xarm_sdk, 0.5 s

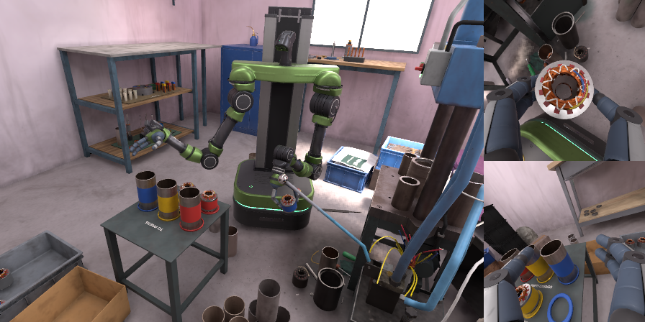R 479 -600 605, 99 -9 -14, -13 -94 -31, 95, tips 0 -57 146, 12 56 147, -12 56 147. L 423 58 356, 34 46 -82, 32 -88 -36, 61, tips 0 39 145, 12 -38 147, -12 -39 147. Base. Camera 1541 -83 1119, -89 -7 -45, -10 99 4
right.set_servo_cartesian([479.3, -600.0, 605.4, -114.8, -69.9, -71.8])
right.set_gripper_position(640)
right.move_thumb(0.0, -56.5, 145.8)
right.move_index(11.5, 55.5, 146.6)
right.move_middle(-11.5, 55.6, 146.8)
left.set_servo_cartesian([422.7, 58.3, 356.2, -156.5, -26.1, 9.1])
left.set_gripper_position(409)
left.move_thumb(0.0, 39.4, 144.7)
left.move_index(11.5, -38.4, 146.8)
left.move_middle(-11.5, -38.5, 146.8)
base.move(0.0, 0.0, 0.0)

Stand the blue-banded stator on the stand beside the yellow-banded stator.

right.set_servo_cartesian([479.1, -600.0, 605.5, -114.8, -69.9, -71.7])
right.set_gripper_position(644)
right.move_thumb(0.0, -56.7, 145.8)
right.move_index(11.5, 55.9, 146.5)
right.move_middle(-11.5, 55.5, 146.7)
left.set_servo_cartesian([425.9, -109.0, 398.5, -161.6, -26.1, -8.2])
left.set_gripper_position(308)
left.move_thumb(0.0, 2.8, 132.9)
left.move_index(11.5, -8.4, 139.6)
left.move_middle(-11.5, -8.4, 139.6)
base.move(0.0, 0.1, 0.0)
